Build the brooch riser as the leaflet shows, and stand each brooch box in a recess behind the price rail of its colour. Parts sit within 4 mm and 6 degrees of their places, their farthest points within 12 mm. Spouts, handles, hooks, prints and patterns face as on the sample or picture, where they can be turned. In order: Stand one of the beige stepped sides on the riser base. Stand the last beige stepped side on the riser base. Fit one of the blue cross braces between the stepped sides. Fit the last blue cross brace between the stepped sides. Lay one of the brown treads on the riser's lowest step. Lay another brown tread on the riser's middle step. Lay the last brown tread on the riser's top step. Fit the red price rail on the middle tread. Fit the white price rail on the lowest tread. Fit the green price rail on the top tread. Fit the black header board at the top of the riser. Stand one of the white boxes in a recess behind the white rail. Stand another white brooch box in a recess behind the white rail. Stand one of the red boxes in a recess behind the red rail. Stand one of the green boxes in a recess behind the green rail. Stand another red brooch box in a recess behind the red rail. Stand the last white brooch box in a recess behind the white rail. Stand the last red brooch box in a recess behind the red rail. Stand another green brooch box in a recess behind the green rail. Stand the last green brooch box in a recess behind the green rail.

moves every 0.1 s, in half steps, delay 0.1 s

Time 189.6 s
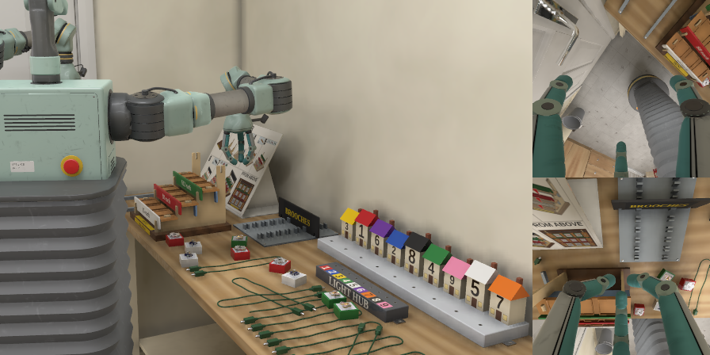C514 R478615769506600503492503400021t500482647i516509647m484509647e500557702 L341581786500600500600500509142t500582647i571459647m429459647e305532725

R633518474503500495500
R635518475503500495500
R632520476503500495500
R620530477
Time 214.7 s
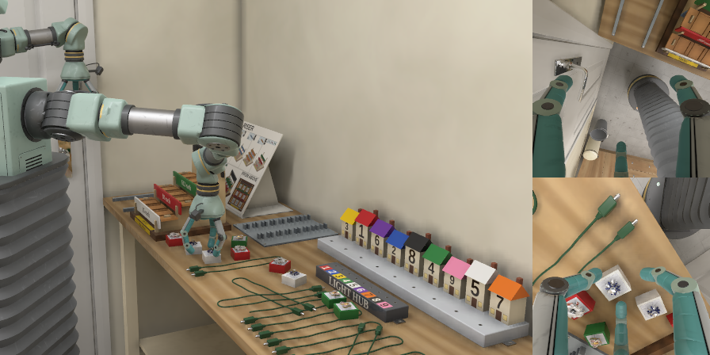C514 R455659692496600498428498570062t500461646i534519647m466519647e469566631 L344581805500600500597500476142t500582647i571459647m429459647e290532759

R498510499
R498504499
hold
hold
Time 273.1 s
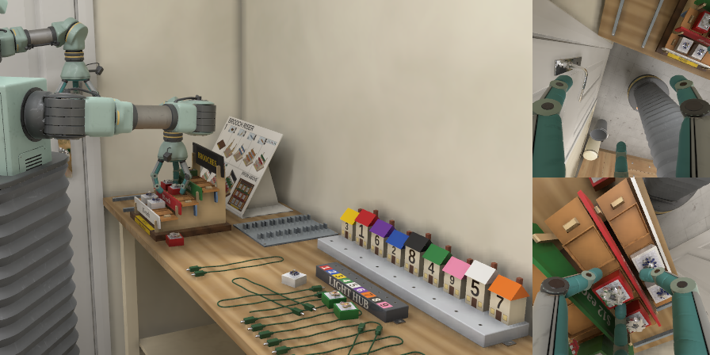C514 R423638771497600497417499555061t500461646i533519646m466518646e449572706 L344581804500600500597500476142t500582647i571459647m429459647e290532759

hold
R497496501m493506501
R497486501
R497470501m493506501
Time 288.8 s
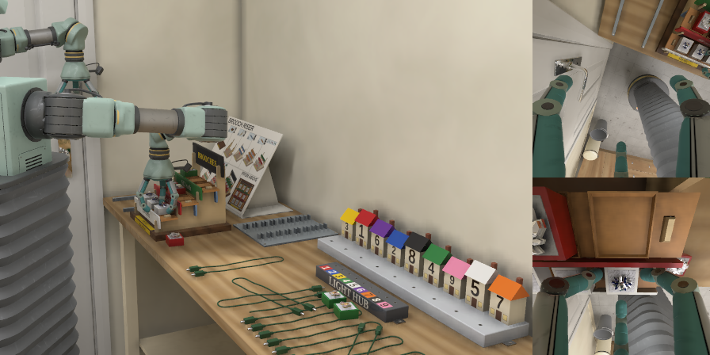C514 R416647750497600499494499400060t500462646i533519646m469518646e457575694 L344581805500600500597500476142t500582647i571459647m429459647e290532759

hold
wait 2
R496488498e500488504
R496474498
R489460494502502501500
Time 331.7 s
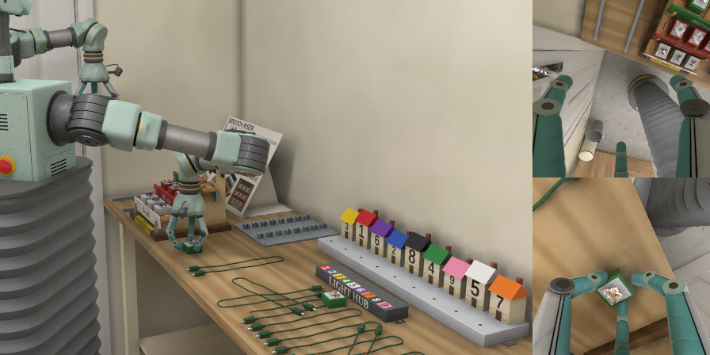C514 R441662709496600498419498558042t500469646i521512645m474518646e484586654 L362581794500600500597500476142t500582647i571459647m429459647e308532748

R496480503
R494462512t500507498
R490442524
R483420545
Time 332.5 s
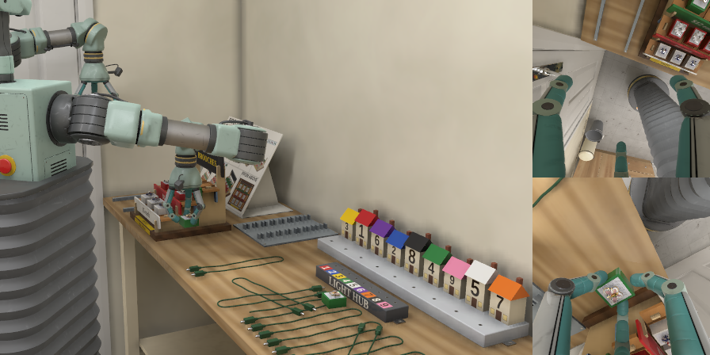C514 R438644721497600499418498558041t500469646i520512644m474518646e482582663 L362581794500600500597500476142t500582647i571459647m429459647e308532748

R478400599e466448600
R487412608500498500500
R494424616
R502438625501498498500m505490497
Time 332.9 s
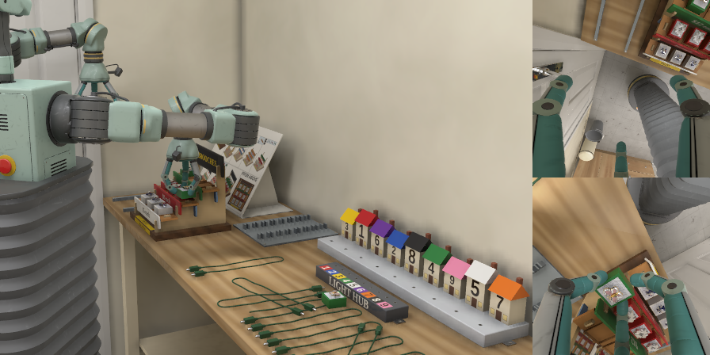C514 R435628738496600498418498557041t500469646i520512644m474517646e478574679 L362581794500600500597500476142t500582647i571459647m429459647e308532748

R508448633
R513454635
R514458634
R512472619
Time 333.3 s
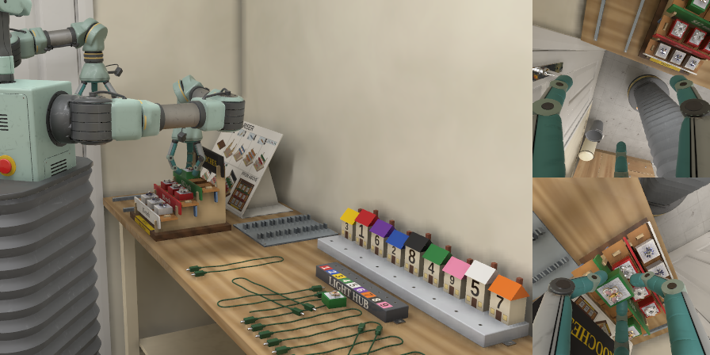C514 R436620760497600498417499556041t500469646i520512644m473517646e468567695 L362581794500600500597500476142t500582647i571459647m429459647e308532748

R509488599
R507510569
R503526542
R501532519
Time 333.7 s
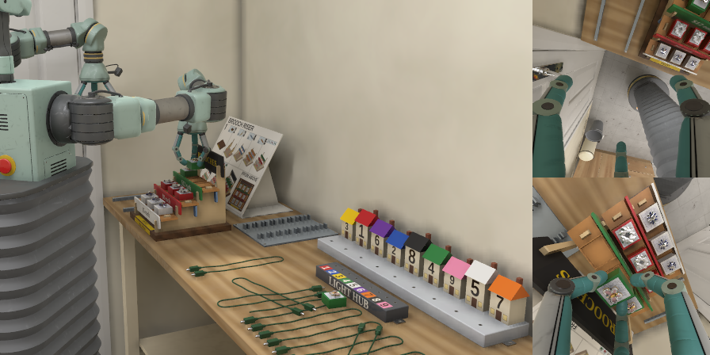C514 R438618776497600498417499556041t500469646i520512644m473517646e456563707 L361581794500600500597500476142t500582647i571459647m429459647e308532748

R499528506
R500516500
R497510496
R497504496
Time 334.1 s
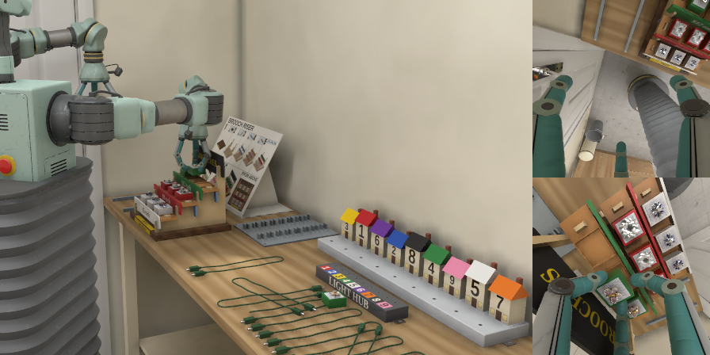C514 R439623778497600498417499556041t500469646i520512644m473517646e454566709 L362581794500600500597500476142t500582647i571459647m429459647e308532748

hold
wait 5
R498496495
hold
hold
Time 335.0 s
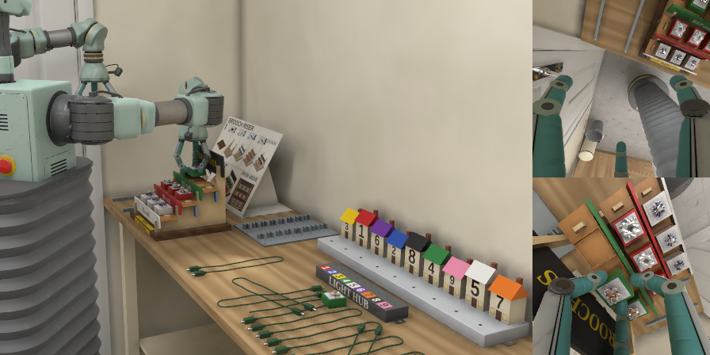C514 R439624778497600498417499556041t500469646i520512644m473517646e454566709 L362581794500600500597500476142t500582647i571459647m429459647e308532748

hold
R496498498500498500500
hold
hold
R496500498500500500500
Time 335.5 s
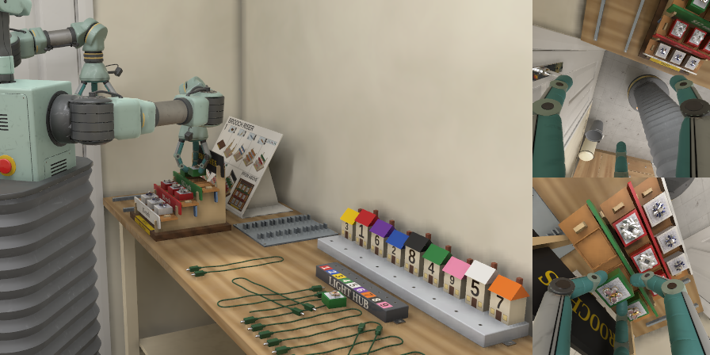C514 R439624778497600498417498556041t500469646i520512644m473517646e454566709 L362581794500600500597500476142t500582647i571459647m429459647e308532748

R496502500500502500500
R495506502499504502500
R495508502
R493512501
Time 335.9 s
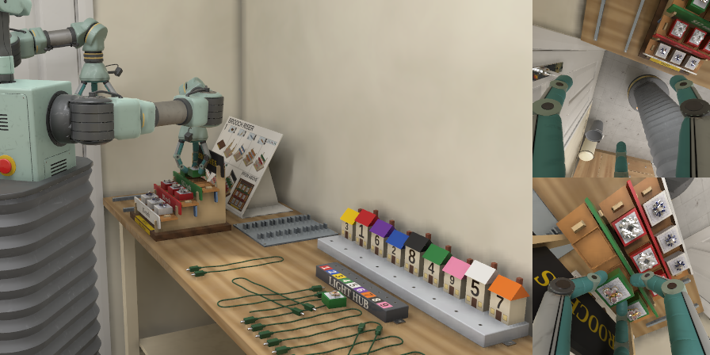C514 R438625778497600498417498556041t500469646i520512644m473517646e454567709 L362581794500600500597500476142t500582647i571459647m429459647e308532748

R493512501
R496512500500502500500
R496510498
R497508496
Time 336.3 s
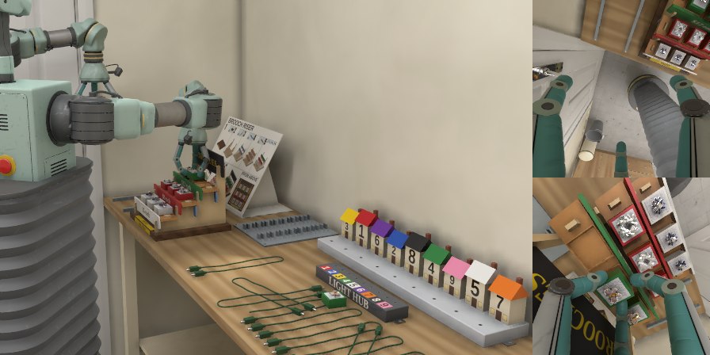C514 R438627779496600498418498557041t500469646i520512644m473517646e453568710 L362581794500600500597500476142t500582647i571459647m429459647e308532748

R497506496500500500500
R497504496
R497502496
R496500498
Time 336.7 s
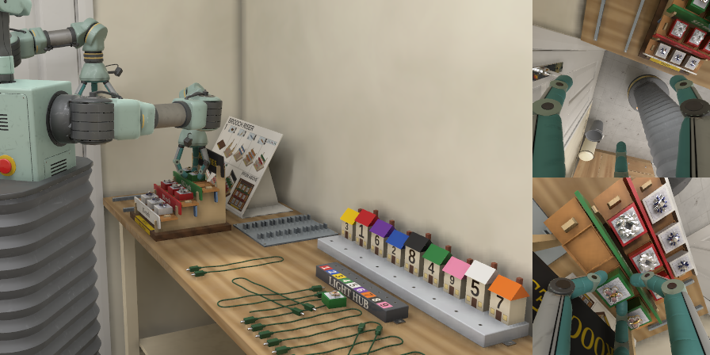C514 R438629779496600498418498558041t500469646i520512644m473517646e453569710 L362581794500600500597500476142t500582647i571459647m429459647e308532748

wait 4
Rt500504499m503495499
Rt500501500m500500501
Rt500498500i501501500m499501500
Rt500497500i503502500m498501500
Rt500496499i504502500m497501499
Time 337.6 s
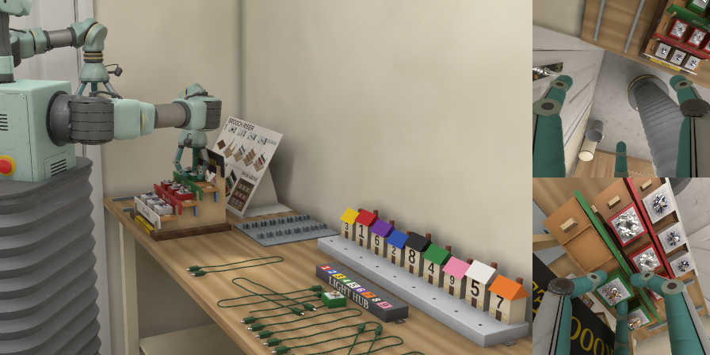C514 R438629779496600498418498558043t500468647i520512644m472518647e452570710 L362581794500600500597500476142t500582647i571459647m429459647e308532748

Rt500494500i510506501m493503500
Ri510506502m492503500
Ri509505502m492504501
Rm492504500
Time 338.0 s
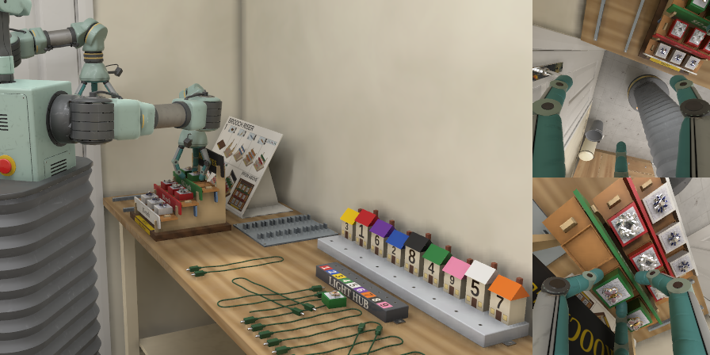C514 R438629779496600498418498558056t500462646i528517645m469518646e453570710 L362581794500600500597500476142t500582647i571459647m429459647e308532748

hold
Ri502501500m494504500
Rm494504501
hold
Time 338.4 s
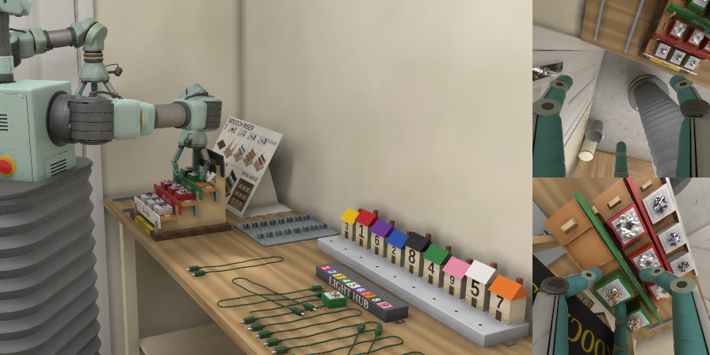C514 R438629779496600498418498558062t500461646i533519647m465519646e453570710 L362581794500600500597500476142t500582647i571459647m429459647e308532748

R496496498m495504501
R496486498m495504501
R496470498m495505501
R499452493
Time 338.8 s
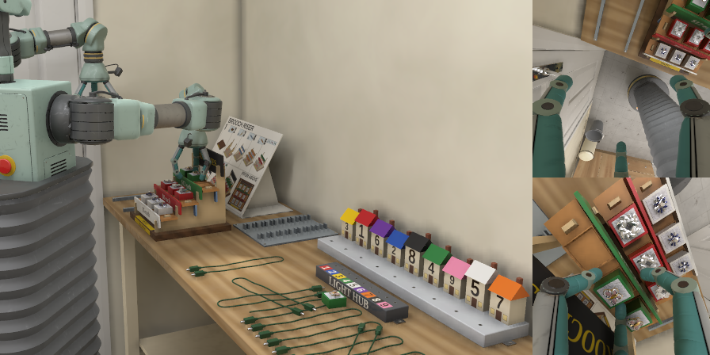C514 R438629779496600498418498558064t500461646i534520647m464520646e453569710 L362581794500600500597500476142t500582647i571459647m429459647e308532748

R502434483m498503500
R508436459m503499500
R517448432m506496500
R528474404500502500500
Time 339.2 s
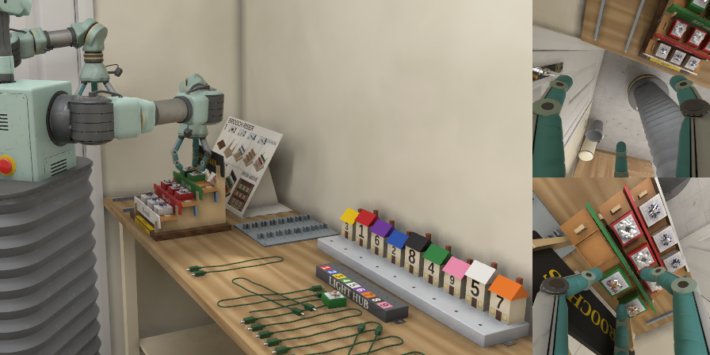C514 R438620777496600498418498558067t500461646i534520647m461524647e455564708 L361582795500600500597500476142t500582647i571459647m429459647e308532748

R534496382
R540514367500504500500
R541522361
R542524359
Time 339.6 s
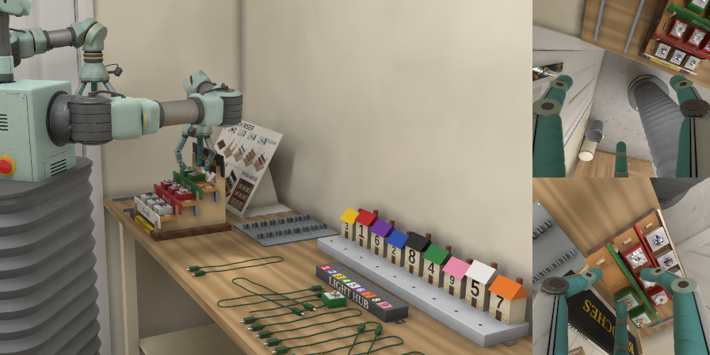C514 R444618760496600498419498558063t500461646i534520647m466520647e469564694 L362581794500600500597500476142t500582647i571459647m429459647e308532748

R539524360497502501500
R543524362497504501500
R548524365
R557526369
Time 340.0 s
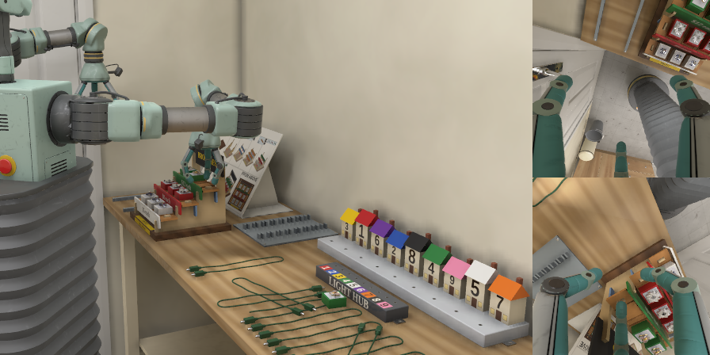C514 R451623737496600498420498560063t500461646i534520647m466520647e481568673 L362581794500600500597500476142t500582647i571459647m429459647e308532748

R566524374500502500500
R573524378500502500500
R578524381500504500500
R580524381
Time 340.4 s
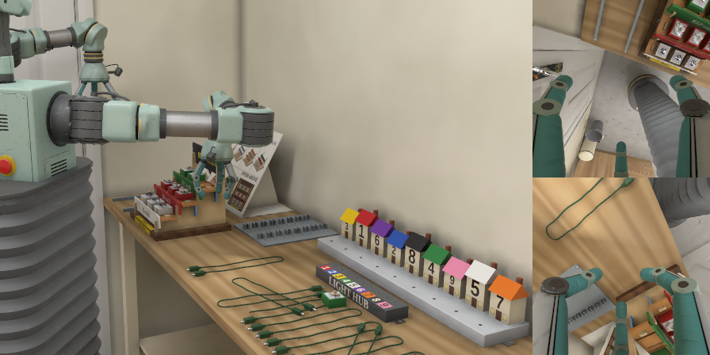C514 R462627716496600498421498561063t500461646i534520647m466520647e487569650 L362581794500600500597500476142t500582647i571459647m429459647e308532748

R580524381
R582524382498502499500
R580524381498504499500
R582524382
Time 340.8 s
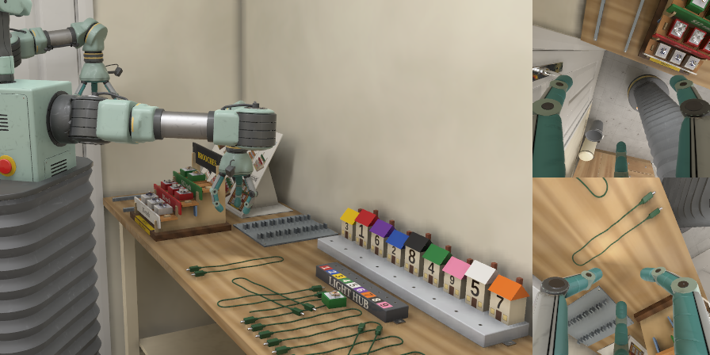C514 R476632696496600498422498562063t500461646i534520647m466520647e487566627 L362581794500600500597500476142t500582647i571459647m429459647e308532748

R582524381501504498500
R582524381
R582524381
R582524382500502500500
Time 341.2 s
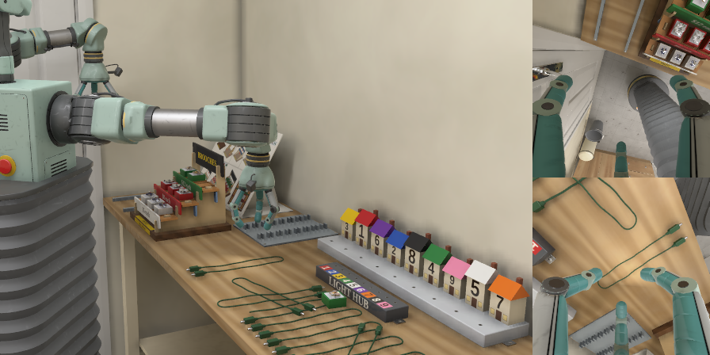C514 R490636677496600498423498564063t500461646i534520647m466520647e483560610 L362581794500600500597500476142t500582647i571459647m429459647e308532748

R582524382500504500500e473486439
R582524382
R582524382501504498500
R582524381
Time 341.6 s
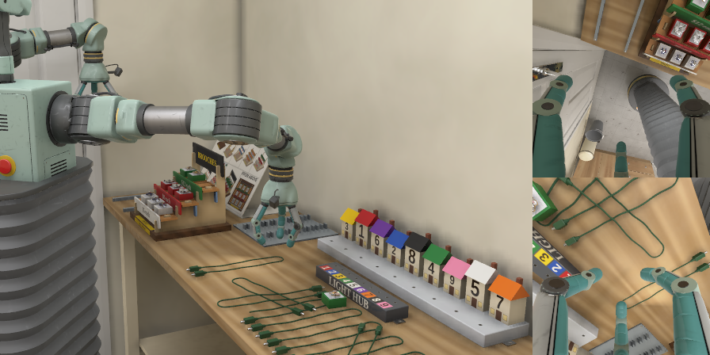C514 R504641658496600499424498565063t500461646i534520647m466520647e479557598 L362581794500600500597500476142t500582647i571459647m429459647e308532748

R582524381
R582522382499502497500
R580522386499504497500e498512495
R571524397e504522502
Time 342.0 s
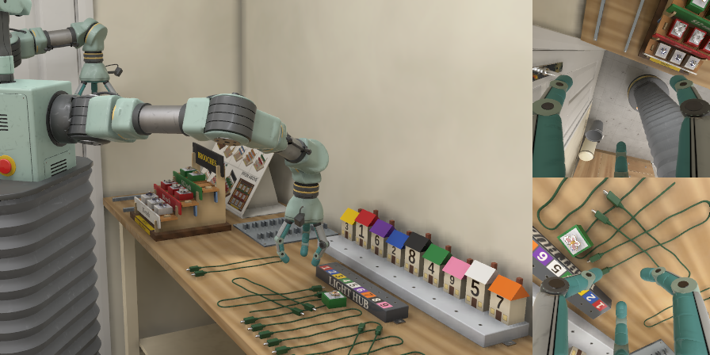C514 R518646638496600499425498566063t500461646i534520647m466520647e476556593 L362581794500600500597500476142t500582647i571459647m429459647e308532749

R559524413
R541524438
R524520463
R509516482
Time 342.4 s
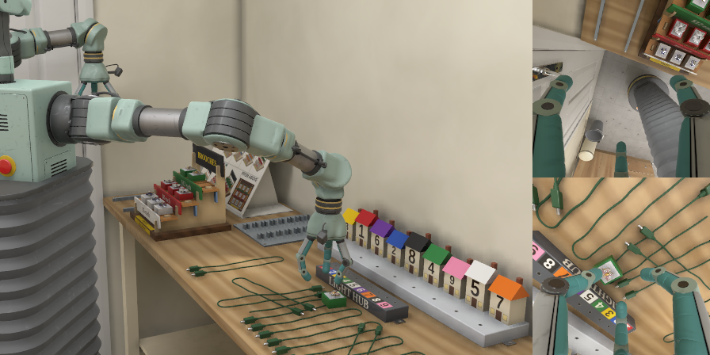C514 R529650623496600499426498567063t500461646i534520647m466520647e476559593 L362581794500600500597500476142t500582647i571459647m429459647e308532748

R501512494
hold
hold
hold
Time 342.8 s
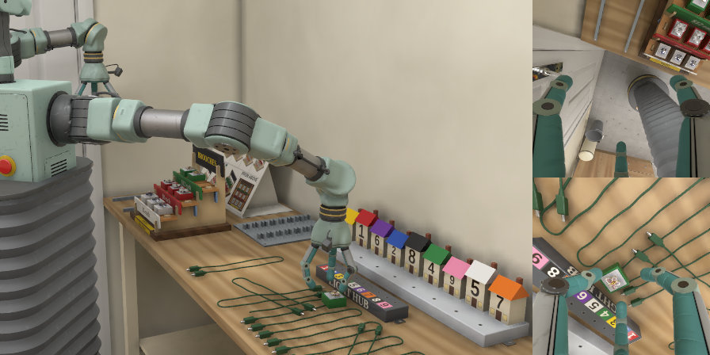C514 R531653621497600499426498567063t500461646i534520647m466520647e477560594 L362581794500600500597500476142t500582647i571459647m429459647e308532749

R496498498
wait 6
R497496501
hold
hold
R497500501
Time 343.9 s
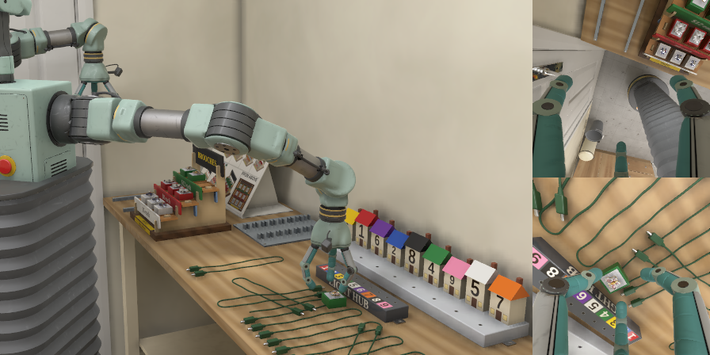C514 R531653621497600499426499567063t500461646i534520647m466520647e477560594 L362581794500600500597500476142t500582647i571459647m429459647e308532748

R497504501500502500500
R497510501
R499518502
R499524502
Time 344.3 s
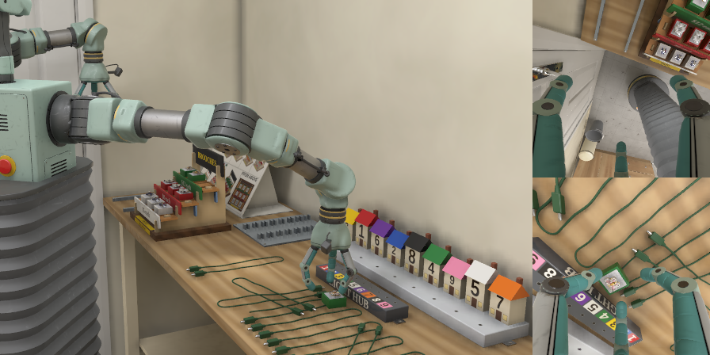C514 R531655622497600499426498568063t500461646i534520647m466520647e477560595 L362581794500600500597500476142t500582647i571459647m429459647e308532748

R499528502
R497526501
R498522499500502500500
R496516498
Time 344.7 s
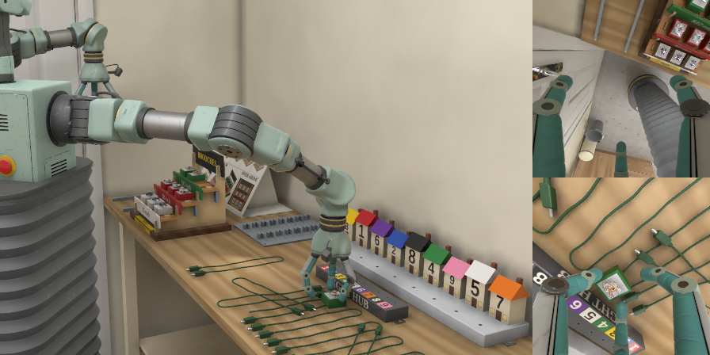C514 R531660622497600499426498568063t500461646i534520647m466520647e478562597 L362581794500600500597500476142t500582647i571459647m429459647e308532748

R498510499
R496504498
hold
hold
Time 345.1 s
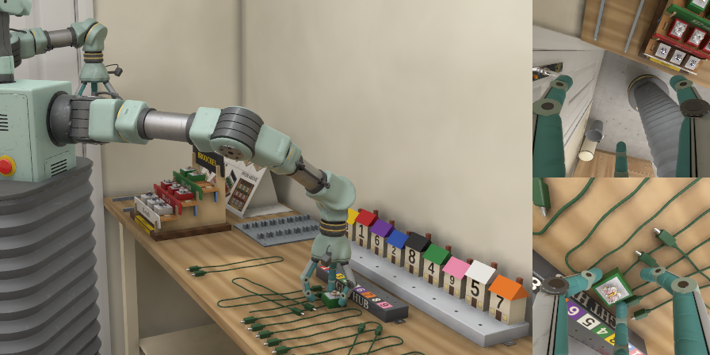C514 R531662622496600499427498568063t500461646i534520647m466520647e479563599 L362581794500600500597500476142t500582647i571459647m429459647e308532748

hold
Rt500508500i493496500m508495499
Rt500502500i498499500m503498499
Rt500505499i493496499m507496498
Rt500505500i496497500m504497500
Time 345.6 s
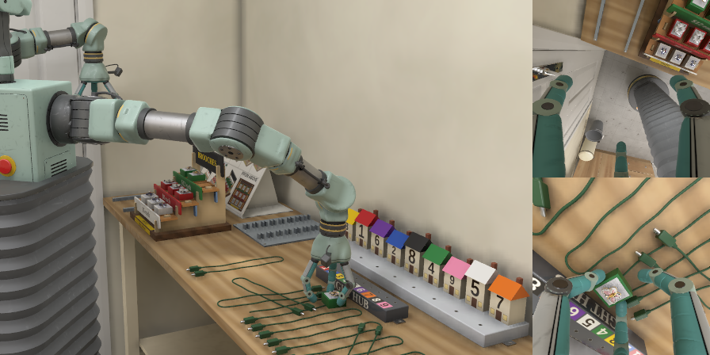C514 R531662622496600499427498568054t500465647i530518647m470517646e479563599 L362581794500600500597500476142t500582647i571459647m429459647e308532748

Rt500504500m503498500
Rt500498500i497498500m498501500
Rt500502499m502498499
Rt500506498i495497498m507495498
Rt500508498i493496497m509494497
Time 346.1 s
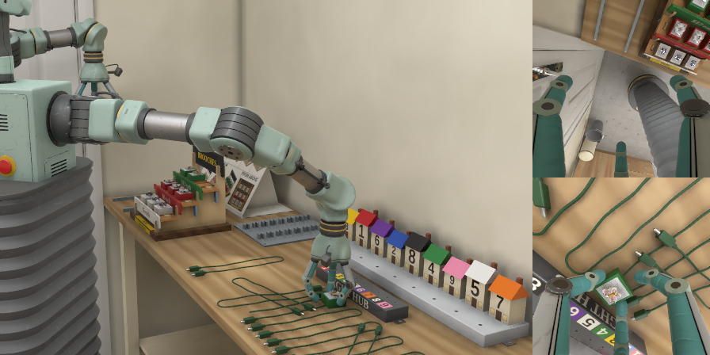C514 R531662622496600499427498568049t500466646i526515646m471517646e479563599 L362581794500600500597500476142t500582647i571459647m429459647e308532749

Ri494497498
R497492501t500507499m507493498
R497486501m506493498
R496468500m505492498
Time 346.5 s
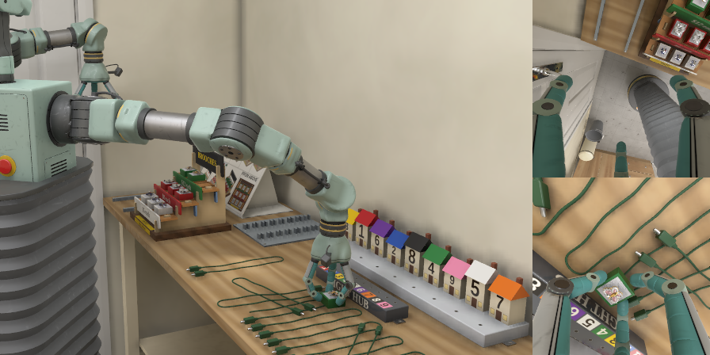C514 R531662622496600499427498568041t500468646i519511644m475518646e479563599 L362581794500600500597500476142t500582647i571459647m429459647e308532748

R495446502
R486428510
R471420525500498500500e483472471
R449426546
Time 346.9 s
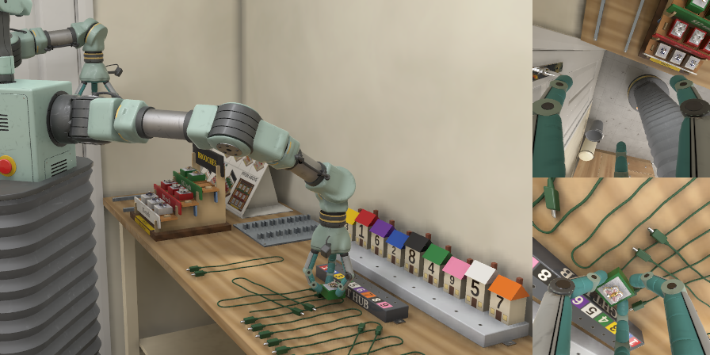C514 R531655623497600499427498568040t500469647i519511644m474518646e478560596 L362581794500600500597500476142t500582647i571459647m429459647e308532748

R428440569500496500500
R413456585
R404466599500496500500
R400472601502496501500e503496506
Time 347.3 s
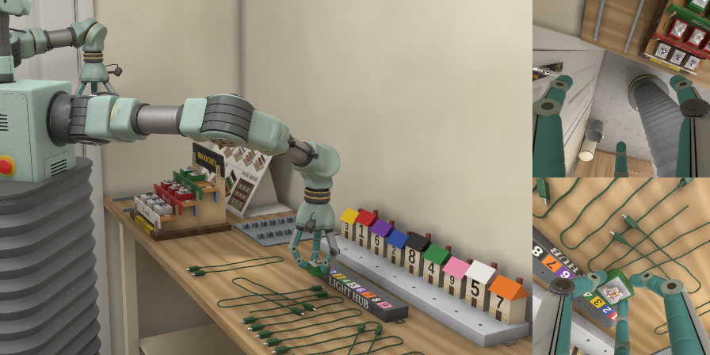C514 R521645632497600498426499567040t500469647i519511644m474517646e475555591 L361581794500600500597500476142t500582647i571459647m429459647e308532748

R397474602502496501500m505491498e509504514
R397474602
R395474603500496500500
R395474603
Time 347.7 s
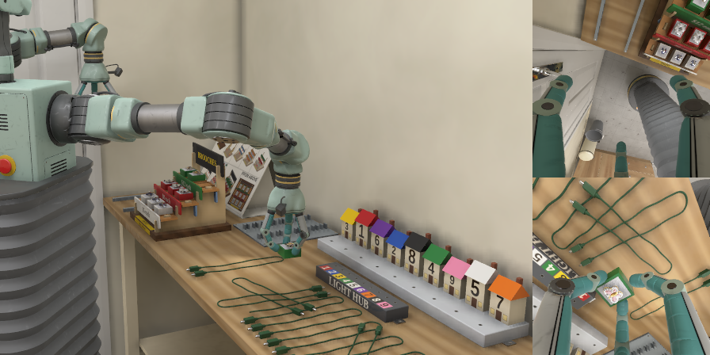C514 R505641649497600499425499566041t500469647i519511644m474517646e475554592 L362581794500600500597500476142t500582647i571459647m429459647e308532749

R395474603500496500500
R397474602502496501500
R397474602502496501500
R397474602502496501500
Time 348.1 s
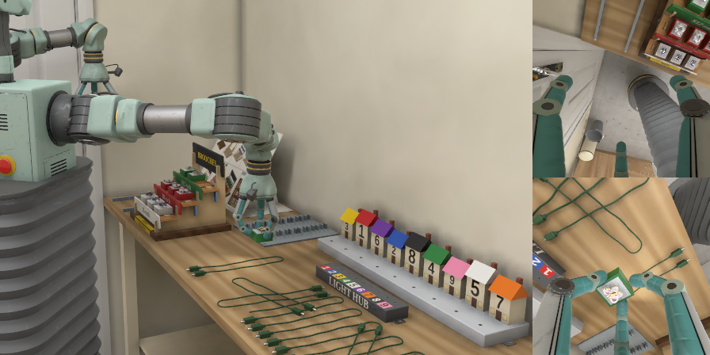C514 R488637667497600498423499564041t500469647i519511644m474517646e480556601 L362581794500600500597500476142t500582647i571459647m429459647e308532749

R396474604500496500500
R396474604500496500500
R396474604
R397474602500496500500
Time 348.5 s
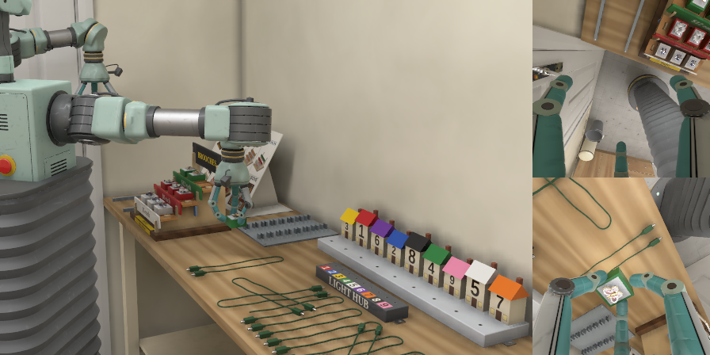C514 R471633684497600498422499562041t500469647i519511644m474517646e486562617 L362581794500600500597500476142t500582647i571459647m429459647e308532749

R397474602e511536648
R404474606502496501500
R418472610502496501500
R438474619502496501500
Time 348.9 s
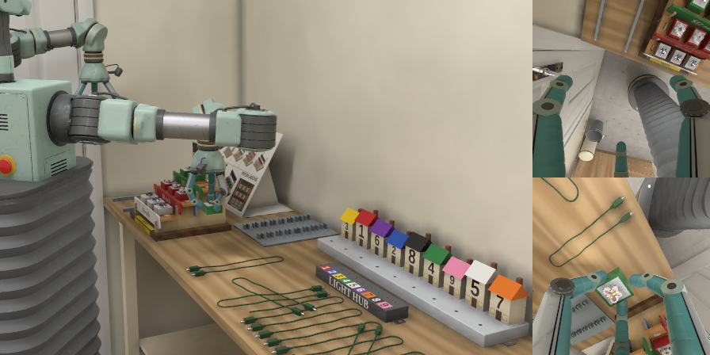C514 R454630702497600498421499561041t500469647i519511644m474517646e488569640 L362581794500600500597500476142t500582647i571459647m429459647e308532748

R459474627500496500500
R475474636500496500500
R486474639500496500500
R491474642t500507498m505491498
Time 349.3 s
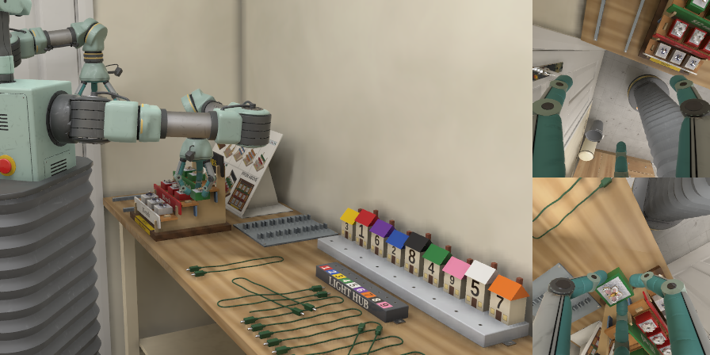C514 R446626723497600498419498559041t500469647i519511644m474517646e484571663 L362581794500600500597500476142t500582647i571459647m429459647e308532748

R494474641503496499500
R496476638503496499500
R495480631
R495486613501496498500
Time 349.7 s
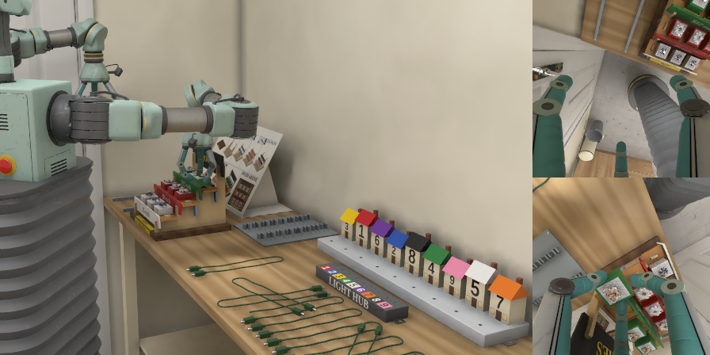C514 R445622746496600498418498557041t500469647i519511644m473516647e476569683 L362581794500600500597500476142t500582647i571459647m429459647e308532748

R496496586
R496504555
R497512528
R497514510
